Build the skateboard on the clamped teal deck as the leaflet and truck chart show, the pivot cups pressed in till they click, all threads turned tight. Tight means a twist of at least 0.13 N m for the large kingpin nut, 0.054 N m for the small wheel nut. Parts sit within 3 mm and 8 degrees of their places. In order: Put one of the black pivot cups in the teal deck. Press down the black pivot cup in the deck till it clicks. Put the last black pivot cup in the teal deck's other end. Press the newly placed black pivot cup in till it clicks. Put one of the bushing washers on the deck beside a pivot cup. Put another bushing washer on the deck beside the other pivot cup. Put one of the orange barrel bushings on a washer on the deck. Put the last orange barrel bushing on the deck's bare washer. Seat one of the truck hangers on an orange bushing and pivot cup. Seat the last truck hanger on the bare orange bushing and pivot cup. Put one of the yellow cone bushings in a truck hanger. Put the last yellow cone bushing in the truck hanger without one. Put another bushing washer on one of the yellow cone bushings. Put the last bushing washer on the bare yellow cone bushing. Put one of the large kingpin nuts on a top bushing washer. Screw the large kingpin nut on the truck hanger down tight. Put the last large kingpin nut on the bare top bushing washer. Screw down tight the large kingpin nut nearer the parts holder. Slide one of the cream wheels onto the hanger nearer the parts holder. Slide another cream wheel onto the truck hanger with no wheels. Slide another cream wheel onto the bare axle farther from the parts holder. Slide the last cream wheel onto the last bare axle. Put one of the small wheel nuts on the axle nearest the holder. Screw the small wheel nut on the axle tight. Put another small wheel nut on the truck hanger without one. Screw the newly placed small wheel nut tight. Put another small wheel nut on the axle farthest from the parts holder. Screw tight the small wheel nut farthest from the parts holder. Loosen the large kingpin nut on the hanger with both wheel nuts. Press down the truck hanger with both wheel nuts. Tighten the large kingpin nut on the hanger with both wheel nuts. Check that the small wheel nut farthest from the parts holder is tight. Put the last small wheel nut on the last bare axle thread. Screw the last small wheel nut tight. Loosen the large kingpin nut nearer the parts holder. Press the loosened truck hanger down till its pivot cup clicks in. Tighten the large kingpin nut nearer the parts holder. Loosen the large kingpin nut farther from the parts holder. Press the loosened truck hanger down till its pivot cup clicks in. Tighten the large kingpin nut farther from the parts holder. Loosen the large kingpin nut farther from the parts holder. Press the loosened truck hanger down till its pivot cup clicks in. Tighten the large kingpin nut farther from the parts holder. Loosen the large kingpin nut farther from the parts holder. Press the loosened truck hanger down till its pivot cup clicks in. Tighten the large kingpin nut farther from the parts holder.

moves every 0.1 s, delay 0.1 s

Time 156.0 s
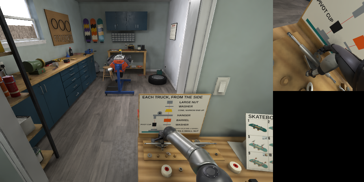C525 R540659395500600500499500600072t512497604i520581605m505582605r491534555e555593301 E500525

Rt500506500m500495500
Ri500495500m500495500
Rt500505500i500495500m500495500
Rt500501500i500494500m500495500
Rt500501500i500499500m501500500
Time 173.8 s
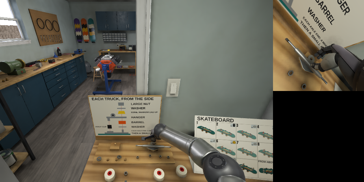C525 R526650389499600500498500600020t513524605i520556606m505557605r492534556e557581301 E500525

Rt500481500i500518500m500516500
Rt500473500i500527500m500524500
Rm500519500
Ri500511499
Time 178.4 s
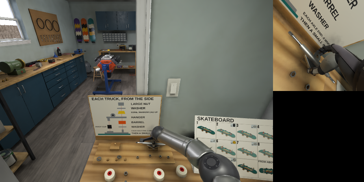C525 R526652389500600500504500600057t513505605i521574605m505574605r492534551e555581302 E500525

Rt501518499i499490500m500492499r500501498
hold
Rt501520498i499489500m500491499
R500497498t501521498i499488500r500501499
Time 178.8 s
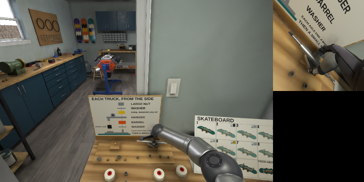C525 R526650389500600500504500600057t513505605i520574605m505574605r492535549e555580302 E500525

R510494485500492500500e527491491
R523490467501483500500e554482481
R534486450501474500500e573477469
R539484442501471500500e575480460
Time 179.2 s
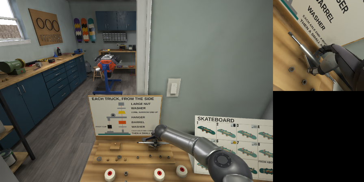C525 R529649385501600500497500600056t513505605i521574605m504574605r492536548e563577299 E500525

R538483439500469500500e571489453
R537484440500469500500
R537484440500468500500
R538484441500468500500
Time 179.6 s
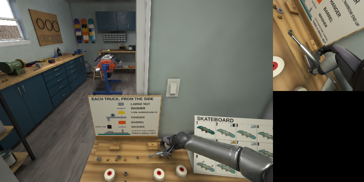C525 R542644367501600501464499593056t513505605i521574605m504574605r492536548e586572286 E500525

R539483441500468500500
R539483440500468500500
R538483441500468500500
R538484441500468500500
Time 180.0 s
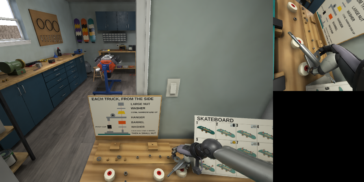C525 R555639348501600502434499575056t513505605i521574605m504574605r492536548e602575267 E500525

R538484441500468500500
R538484441500468500500
R539484441500468500500
R539484441499468500500
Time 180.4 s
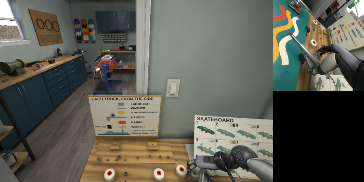C525 R569634329500600503412499547056t513505605i521574605m504574605r492536548e609580249 E500525

R538485443499469500500
R535487447499471500500
R529495456500476500500
R522504467500482500500
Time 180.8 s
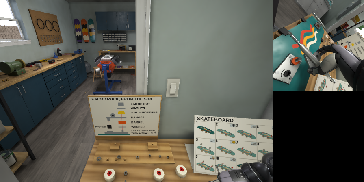C525 R582630311499600503401499514056t513505605i521574605m504574605r492536548e611584236 E500525

R513507479499489500500
R506506489499494499500
hold
hold
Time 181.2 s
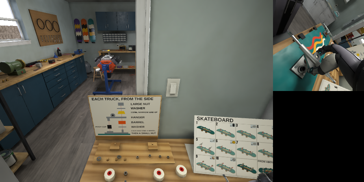C525 R588631302498600503400499498056t513505605i521574605m504574605r492536548e611586231 E500525

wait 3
Rt501521498i497488499m501491499r500500499
R499499501
hold
hold
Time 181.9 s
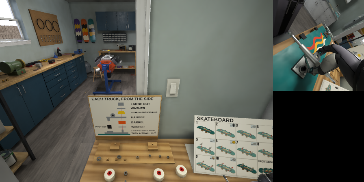C525 R588632302499600503400499497057t513505605i520574605m505574605r492536547e611586231 E500525

hold
R499501503
R499503505499500500500
R499505505
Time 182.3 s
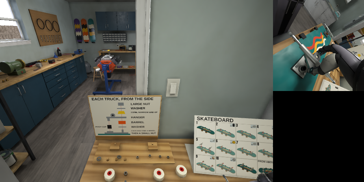C525 R588632303499600503400499497057t513505605i519574605m505574605r492536547e611586232 E500525

R499505503
hold
hold
R498499499
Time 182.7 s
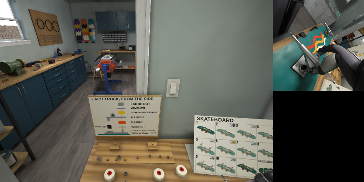C525 R588634303499600502400499497057t513505605i519574605m505574605r492536547e611585233 E500525

hold
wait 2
R499500500500499500500
hold
R499502500
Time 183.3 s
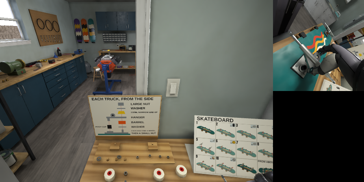C525 R588634303499600502400499496057t513505605i519574605m505574605r492536547e611586233 E500525

R499503500
hold
hold
hold
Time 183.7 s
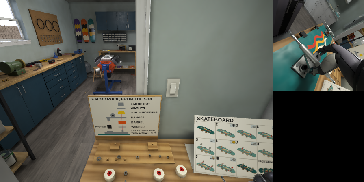C525 R588635303499600502400499496057t513505605i519574605m505574605r492536547e611585234 E500525

hold
R499502499
R499505499
R499508499
R499509500
R499509500
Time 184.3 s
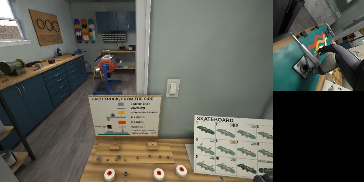C525 R588637303499600502400499496057t513505605i519574605m505574605r492536547e611586234 E500525

R499509500t500522498i499488500
R499508500
R499508500
hold
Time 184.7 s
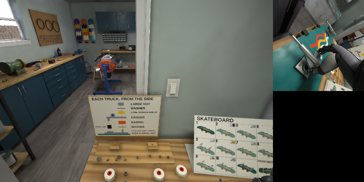C525 R588640303499600502400499496057t512505605i520574605m505574605r492536547e611586234 E500525

hold
R499500500
hold
hold
Rt500511500i499494500m501495500
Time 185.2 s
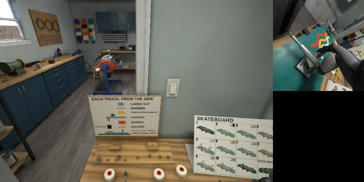C525 R588642303499600502400499496057t512505605i520574606m505574605r492536547e611585234 E500525

Rt500499500i500499500m500499500
Rt500498500i500502500m500501500
Rt500498500i500503500m500503500
Rt500497500i500504500m500504500
Rt500494500i500506500m500507500r500499502
Rm500505500r500498505
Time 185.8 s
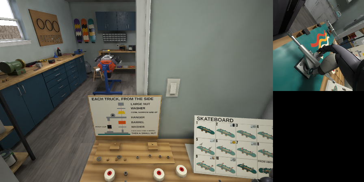C525 R588642303499600502400499496063t512501604i520577606m505577605r492536547e611585234 E500525

Rt501497500r500498505
Rr500498505
Rr500499504
R499491500r500500503
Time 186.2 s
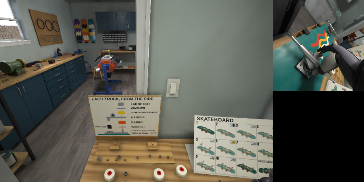C525 R588642303499600502400499496073t512497604i520581606m505582605r492534552e611585234 E500525

R499474500
R500464500500501500500r500500501
R503465500500504500500
R511476501500510500500
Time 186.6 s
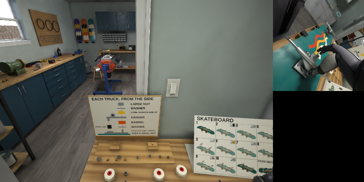C525 R588636303499600502400499496072t513497605i520581606m505582605r492534555e611586234 E500525

R522487503500519500500
R534497504500529500500
R542504505500535500500e498505480
R546509506500539500500
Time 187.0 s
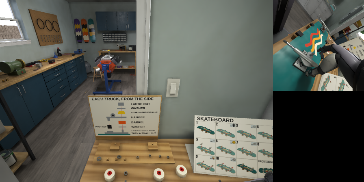C525 R594630304499600502401499514072t513497605i520581606m505582605r492534555e611587230 E500525

R548513506500540500500
R549515506500541500500
R549516506500541500500
R549516506500542500500
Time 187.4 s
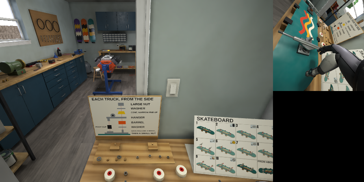C525 R610634306499600502417498556072t513497605i520581606m505582605r492534555e610589224 E500525

R548516506500541500500
R548516506500541500500
R549516506499541500500
R549516506499541500500
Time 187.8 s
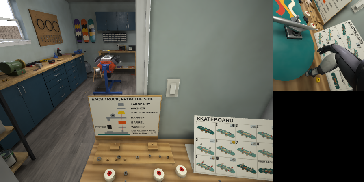C525 R626640309500600502453499588072t513497605i520581606m505582605r492534555e610590222 E500525

R548516507500541500500
R548516507500541499500
R548516507500541499500
R548516507500541499500
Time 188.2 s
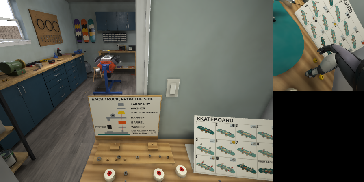C525 R643645311500600501498499600072t513497605i520581606m505582605r492534555e610588224 E500525

R548516507500541500500
R548516507500541500500
R548516507500541500500
R539513507500534499500
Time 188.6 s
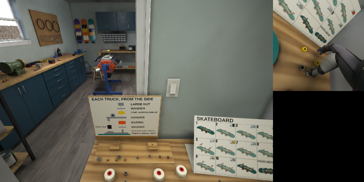C525 R659651313499600500544500590072t513497605i520581606m505582605r492534555e611586232 E500525

R524507505500522499500
hold
hold
hold
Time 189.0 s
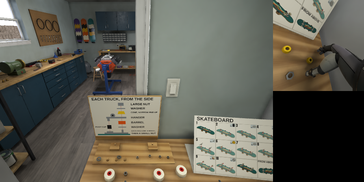C525 R670654314499600501569500572072t513497605i520581606m505582605r492534555e610584242 E500525

hold
R499501501t500504500i500497500m500496500
R500503501t500512500i500489500m500488500
R500505502i500489500m500488500
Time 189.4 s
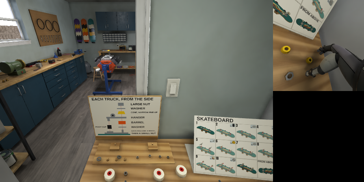C525 R670654315500600500570500572071t513497605i520581606m505581605r492534555e610585242 E500525

R500505502t500511500i500489500m500488500
R500505502m500496500
R500505501t500509499m500495499r500500499
R500505502t500501500i500497500m500497500r500500501
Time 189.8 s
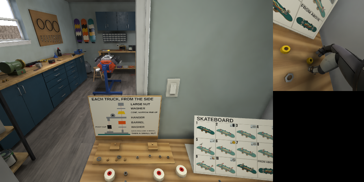C525 R671656315500600500570500572046t513510605i520568606m505568605r492534555e610585245 E500525

R501505502t500503500i500496500m500496500
R500506502t500510499i499493499m500495499r500501500
R500505502t502525494i499487497m500489497r500500498
R500506501t500504500i500497500m500498500r500500499
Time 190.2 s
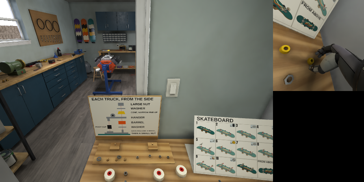C525 R671659316500600500569500572036t513515604i520564606m505564605r492534556e609585248 E500525

R500506501t499493501i500503500m500503501
R500510500t499486503r500500501
R499513501i500504500
R499511500
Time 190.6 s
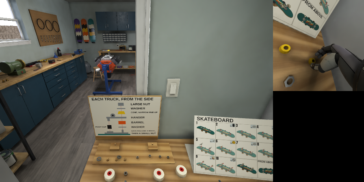C525 R672661316500600500569500572031t513518604i520562605m505562605r492534555e609586250 E500525

Rt500499500
hold
hold
hold
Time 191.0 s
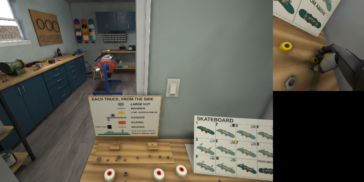C525 R672664317500600500570500572035t513516605i520563605m505563605r492534555e608587252 E500525

Rt500506500i500496501m500496501
hold
Ri500496500m500495500
Rt500505500i500494500m500494500
Rt500505500i500494500m500494500
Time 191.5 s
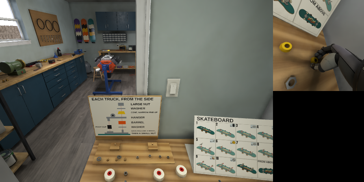C525 R672664317500600500569500572026t513521605i520559605m505559605r492534555e608587252 E500525

Ri500495500m500495500
Rt500505500i500494500m500494500
Ri500494500m500494500
Rt500501500i500496500m500499500
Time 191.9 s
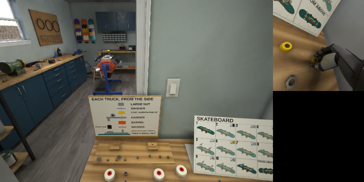C525 R672664317500600500569500572018t513523605i520553606m505553606r492534555e608587252 E500525

Rt500507498i500498499m500498498
Rt501512496i499497498m500497497r500500498
Rt501515495i499496497m500495497
R499497500t501511497i499495498m500495498r500500497
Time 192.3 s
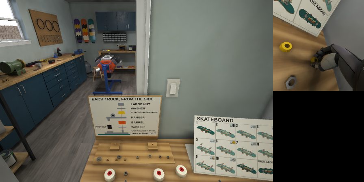C525 R672664317500600500569500572016t513525605i520552606m505553605r492534554e608587252 E500525

R499491500t500508498i499496499m500496499
R499485500r500500498
R498478499i499495499r500500498
R498479499r500500498
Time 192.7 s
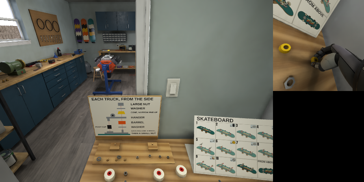C525 R672662317500600500569500572016t513525604i520553606m505553605r492534552e608587251 E500525

hold
Rt501508498r500500498
hold
hold
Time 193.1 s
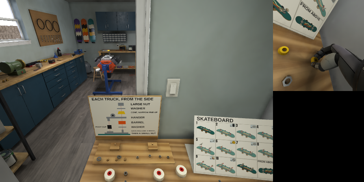C525 R672657317500600500569500572016t513525604i520552606m505553605r492534550e609585248 E500525

Rr500501499
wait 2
R498498499
Rr500501499
hold
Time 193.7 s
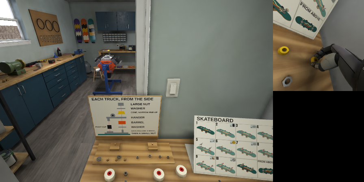C525 R672657317500600500569500572016t513525604i520552606m505553605r492535548e609585248 E500525

hold
R477491496499493500500
R455483493500486500500
R438475492501480500500
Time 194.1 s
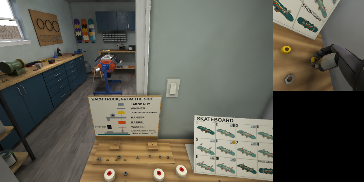C525 R668656315500600499567501574016t513525604i520552606m505553605r492536547e610585246 E500525

R433471491501478499500t501509497m500495498e499511440
R433471491501477499500t501510497i499494498m500494498e495508448
R433472491500477499500t501512497
R433473490500477500500
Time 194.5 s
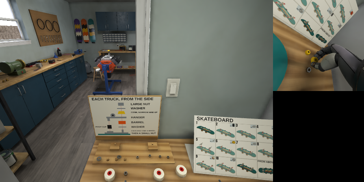C525 R647648313501600501547499588015t513525604i520552605m505553605r492536547e610587226 E500525

R432473490500477500500
R432474490500477500500
R432474491500477500500
R432474491499476500500
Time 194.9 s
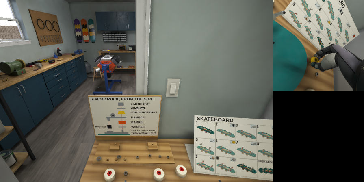C525 R626639310501600502523498597015t513525605i520552605m505553605r492536547e608589214 E500525

R432475491499476500500
R431477490499476501500
R431480490500477501500
R436485491500478501500
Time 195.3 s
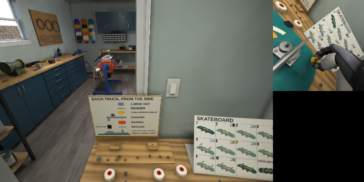C525 R604631306501600501497499600015t513525605i520552605m505553605r492536547e606589209 E500525

R443492492500480500500
R456503494499485501500
R470512496499490501500t501510497m500495498
R483512498t501508498i500496499
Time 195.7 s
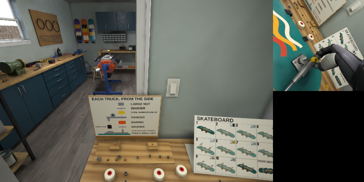C525 R586629303501600502476499597015t513525605i520552605m505553605r492536547e606589208 E500525

R492507500500497500500
R496503500m500496499
hold
hold
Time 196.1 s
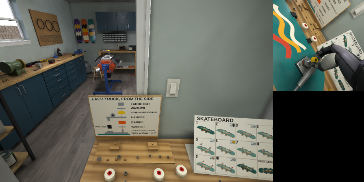C525 R584631303501600502472499596015t513525605i520552605m505553606r492536547e606589208 E500525

hold
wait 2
R500500501
hold
hold
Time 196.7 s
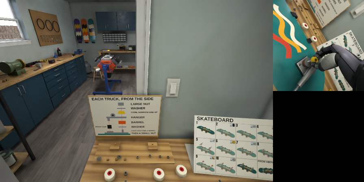C525 R584632303501600502472499596015t513525605i520552605m505553606r492536547e606589208 E500525

hold
R499501502500500499500
R499503503
R499505503500500498500
R499505502
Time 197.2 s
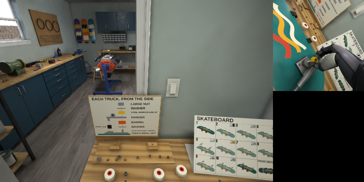C525 R584632304501600502472499596015t513525605i520552605m505553606r492536547e606589208 E500525

hold
hold
hold
R499500500501500500500
R499501499
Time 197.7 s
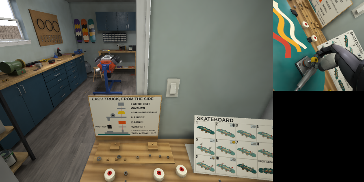C525 R584633304502600502472499596015t513525605i520552605m505553606r492536547e606589209 E500525

R499502499
R499503500
hold
R499502501
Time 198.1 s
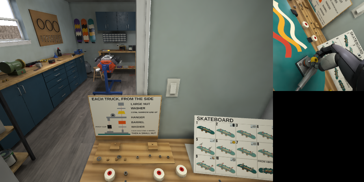C525 R584634304502600503472498596015t513525605i520552605m505553606r492536547e606589208 E500525

hold
R499500500
hold
hold
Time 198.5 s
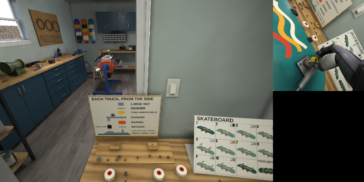C525 R584635304502600503472498596015t513525605i520552605m505553606r492536547e606589208 E500525

R499504500
R498510500
R499514500
R499514500
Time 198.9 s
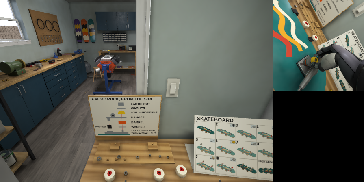C525 R584637304502600503472498596015t513525605i520552605m505553606r492536547e606589208 E500525

R499510500
hold
hold
R499500501
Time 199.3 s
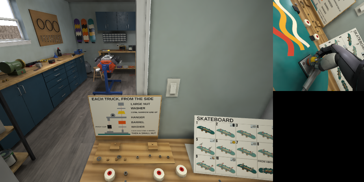C525 R584640303502600503472498596016t513525605i520552605m505553606r492536547e606589209 E500525

hold
hold
hold
Rt501506499i499497499
Rt500502500i500499500m500499500
